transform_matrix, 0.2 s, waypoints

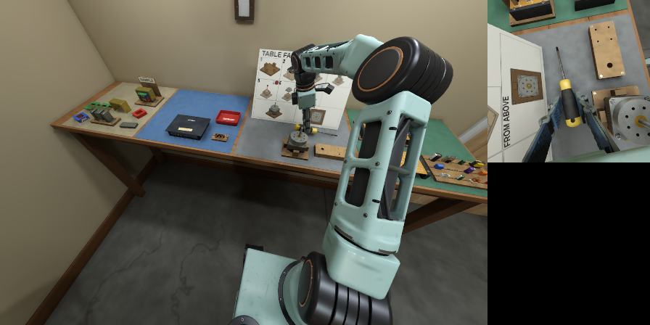R 637 9 47, 4 -30 -95, -99 -12 -1, 32. Base. Camera -6 152 523, 61 14 -78, 22 -98 0
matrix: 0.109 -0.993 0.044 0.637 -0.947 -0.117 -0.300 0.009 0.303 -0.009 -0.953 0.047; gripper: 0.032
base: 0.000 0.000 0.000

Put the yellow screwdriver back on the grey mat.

matrix: 0.109 -0.993 0.041 0.637 -0.955 -0.117 -0.272 0.011 0.275 -0.010 -0.962 0.032; gripper: 0.000
base: 0.000 0.000 0.001
